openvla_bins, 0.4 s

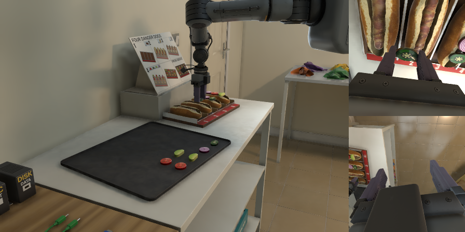R 719 -538 1608, 1 95 32, 97 7 -23, 94. L 124 -87 1600, 0 95 32, 57 -26 78, 45. Base. Camera 529, 0 -95 -32

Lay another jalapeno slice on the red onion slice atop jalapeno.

128 128 128 128 128 128 255 132 104 199 128 128 128 116 128 128 128
